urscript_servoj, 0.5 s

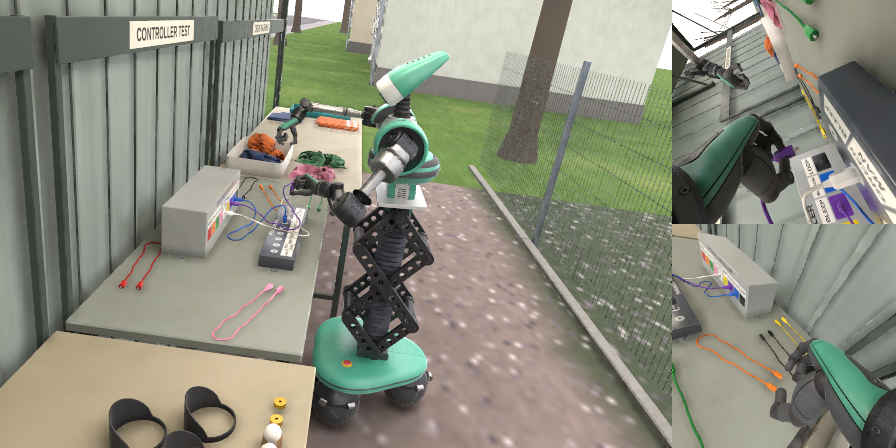R joints 64 79 -59 82 116 -67 -29, 488 -413 1035, -15 25 -96, 87 49 -1, 16, tips 17 25 107, 17 68 108, 6 44 75, -10 41 66, -21 39 60. L joints 41 39 -89 123 -44 -55 12, 423 -25 946, 96 11 -24, -14 99 -10, 1, tips 17 -35 106, 19 -58 107, 6 -45 63, -10 -43 56, -22 -41 51. Torso joints 316. Base. Camera 235 2073 1646, -1 -93 -36, -99 -4 13
servoj([1.1234, 1.3766, -1.0313, 1.4230, 2.0332, -1.1681, -0.5079]) # right
rq_move(212) # right
set_thumb([0.017, 0.025, 0.107]) # right
set_index([0.017, 0.068, 0.108]) # right
set_middle([0.006, 0.044, 0.075]) # right
set_ring([-0.010, 0.041, 0.066]) # right
set_little([-0.021, 0.039, 0.060]) # right
servoj([0.7212, 0.6770, -1.5464, 2.1418, -0.7742, -0.9552, 0.2181]) # left
rq_move(252) # left
set_thumb([0.017, -0.035, 0.106]) # left
set_index([0.019, -0.058, 0.107]) # left
set_middle([0.006, -0.045, 0.063]) # left
set_ring([-0.010, -0.043, 0.056]) # left
set_little([-0.022, -0.041, 0.051]) # left
set_torso([0.316])
set_base([0.000, 0.000, 0.0000])

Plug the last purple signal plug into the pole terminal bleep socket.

servoj([1.1239, 1.3774, -1.0310, 1.4243, 2.0333, -1.1683, -0.5070]) # right
rq_move(213) # right
set_thumb([0.016, 0.025, 0.106]) # right
set_little([-0.021, 0.040, 0.059]) # right
servoj([0.6745, 0.6338, -1.5621, 2.0334, -0.8447, -0.9541, 0.3272]) # left
rq_move(254) # left
set_thumb([0.021, -0.058, 0.090]) # left
set_index([0.023, -0.036, 0.092]) # left
set_middle([0.007, -0.045, 0.063]) # left
set_ring([-0.011, -0.043, 0.056]) # left
set_little([-0.021, -0.041, 0.051]) # left
set_base([0.000, 0.000, -0.0001])
